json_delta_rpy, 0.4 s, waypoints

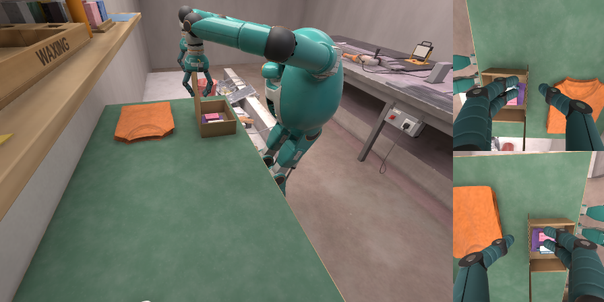R 534 -151 251, 0 1 -100, -100 -2 0, 47, tips 0 -32 145, 12 31 147, -12 32 147. L 535 167 251, 0 0 -100, 100 1 0, 31, tips 0 25 146, 12 -23 147, -12 -24 146. Base. Camera 620 976 585, -19 -76 -62, -97 23 1

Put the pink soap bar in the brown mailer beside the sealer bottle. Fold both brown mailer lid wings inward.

{"right": {"position": {"x": -2.9, "y": -1.4, "z": -36.9}, "rotation": {"roll": 0.0, "pitch": 0.0, "yaw": -0.5}, "grip": 0.24, "thumb": {"thumb_x": 0.0, "thumb_y": 8.6, "thumb_z": -1.0}, "index": {"index_x": 0.0, "index_y": -8.3, "index_z": -1.0}, "middle": {"middle_x": 0.0, "middle_y": -8.3, "middle_z": -1.0}}, "left": {"position": {"x": -1.1, "y": -0.8, "z": -37.6}, "rotation": {"roll": 0.0, "pitch": 0.0, "yaw": -0.5}, "thumb": {"thumb_x": 0.0, "thumb_y": -0.4, "thumb_z": 0.1}, "index": {"index_x": 0.0, "index_y": -0.5, "index_z": 0.4}, "middle": {"middle_x": 0.0, "middle_y": -0.5, "middle_z": 0.4}}, "base": {"forward": 0.1, "left": 0.1, "turn_left": 0.0}}
